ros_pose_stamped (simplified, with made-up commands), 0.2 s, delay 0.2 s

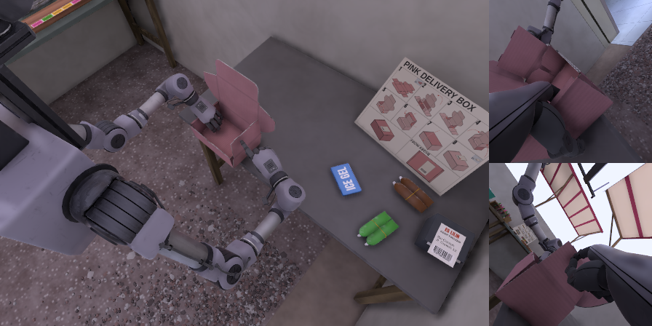R 460 -259 912, 52 65 -56, 10 60 79, 0, tips 32 78 94, 27 111 121, 5 40 64, -11 37 58, -27 36 54. L 542 8 820, 24 -4 -97, 28 96 3, 54, tips 15 -12 124, 24 -81 125, 5 -80 125, -13 -75 122, -34 -76 110. Base. Camera 27 -536 1810, 38 28 -88, 50 -86 -6
right_pose: {position: {x: 0.4603, y: -0.2586, z: 0.9120}, orientation: {x: 0.163, y: 0.868, z: 0.414, w: 0.222}}
right_gripper: {position: 0.0000}
right_thumb: {thumb_x: 0.0325, thumb_y: 0.0781, thumb_z: 0.0943}
right_index: {index_x: 0.0266, index_y: 0.1115, index_z: 0.1211}
right_middle: {middle_x: 0.0050, middle_y: 0.0401, middle_z: 0.0639}
right_ring: {ring_x: -0.0112, ring_y: 0.0371, ring_z: 0.0582}
right_little: {little_x: -0.0268, little_y: 0.0362, little_z: 0.0543}
left_pose: {position: {x: 0.5418, y: 0.0077, z: 0.8204}, orientation: {x: 0.141, y: 0.982, z: -0.002, w: 0.123}}
left_gripper: {position: 0.0537}
left_thumb: {thumb_x: 0.0147, thumb_y: -0.0118, thumb_z: 0.1241}
left_index: {index_x: 0.0236, index_y: -0.0806, index_z: 0.1248}
left_middle: {middle_x: 0.0050, middle_y: -0.0804, middle_z: 0.1250}
left_ring: {ring_x: -0.0132, ring_y: -0.0747, ring_z: 0.1217}
left_little: {little_x: -0.0340, little_y: -0.0756, little_z: 0.1097}
base: {forward: 0.0000, left: 0.0000, turn_left: 0.000}

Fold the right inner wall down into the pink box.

right_pose: {position: {x: 0.4593, y: -0.2589, z: 0.9115}, orientation: {x: 0.163, y: 0.868, z: 0.413, w: 0.222}}
right_gripper: {position: 0.0536}
right_thumb: {thumb_x: 0.0204, thumb_y: 0.0042, thumb_z: 0.1266}
right_index: {index_x: 0.0255, index_y: 0.1044, index_z: 0.1249}
right_middle: {middle_x: 0.0050, middle_y: 0.0816, middle_z: 0.1216}
right_ring: {ring_x: -0.0126, ring_y: 0.0649, ring_z: 0.1135}
right_little: {little_x: -0.0278, little_y: 0.0454, little_z: 0.0932}
left_pose: {position: {x: 0.5399, y: 0.0107, z: 0.8077}, orientation: {x: 0.140, y: 0.982, z: 0.016, w: 0.125}}
left_gripper: {position: 0.0530}
left_thumb: {thumb_x: 0.0148, thumb_y: -0.0124, thumb_z: 0.1242}
left_index: {index_x: 0.0235, index_y: -0.0794, index_z: 0.1257}
left_middle: {middle_x: 0.0050, middle_y: -0.0801, middle_z: 0.1250}
left_ring: {ring_x: -0.0136, ring_y: -0.0753, ring_z: 0.1217}
left_little: {little_x: -0.0338, little_y: -0.0758, little_z: 0.1097}
base: {forward: -0.0001, left: 0.0001, turn_left: 0.000}
